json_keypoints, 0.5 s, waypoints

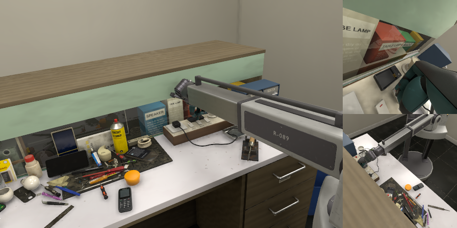R 574 -645 77, -1 1 -100, -38 -93 -1, 0, tips 22 45 80, 18 50 119, 6 37 88, -9 31 78, -19 32 71. Camera 278 444 653, 34 -84 -43, -94 -34 -8
{"arm": {"points": [575.0, -646.7, 196.9, 578.1, -636.0, 77.0, 570.6, -654.5, 76.8], "thumb": [21.6, 45.1, 79.9], "index": [17.8, 49.9, 119.3], "middle": [6.1, 36.7, 87.6], "ring": [-8.8, 31.1, 77.9], "little": [-19.3, 31.7, 70.7]}}

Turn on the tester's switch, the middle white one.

{"arm": {"points": [574.9, -646.3, 185.2, 578.2, -635.6, 65.3, 570.6, -654.1, 65.1], "thumb": [21.4, 45.1, 80.0], "index": [17.9, 49.5, 119.4], "middle": [6.0, 36.3, 87.2], "ring": [-8.7, 30.9, 78.4], "little": [-18.9, 31.9, 70.6]}}
